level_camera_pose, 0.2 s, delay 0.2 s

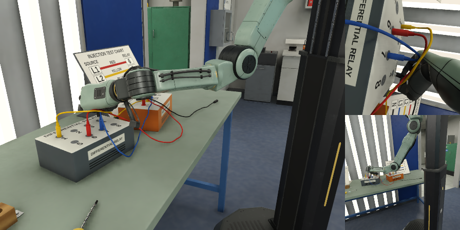R -247 279 825, -20 52 83, -98 -9 -17, 0, tips 21 44 128, 25 67 131, 8 54 75, -13 52 68. Base. Camera 400, 0 34 94, 100 0 0
R438570456480552583402491483000t500500500i500500500m500500500r500500500 B500500500

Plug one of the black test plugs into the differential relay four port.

R439571453481556581402492483001t505522488i505478486r500499500
